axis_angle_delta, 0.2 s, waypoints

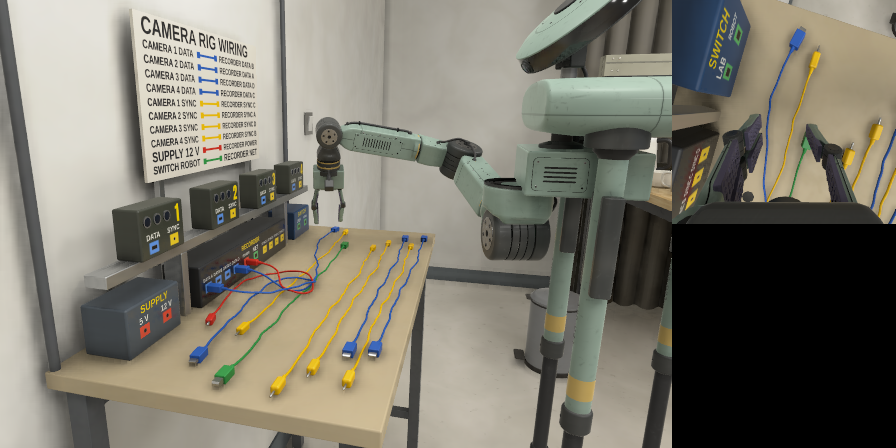R 700 -284 88, 8 -26 -96, -96 -29 0, 56. Base. Camera 336 999 381, 25 -94 -23, -97 -26 0

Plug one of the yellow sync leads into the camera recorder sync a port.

position: -0.5 -5.3 -0.4; rotation: -0.03 -0.01 -1.00 7.9
base: 0.0 0.0 0.0
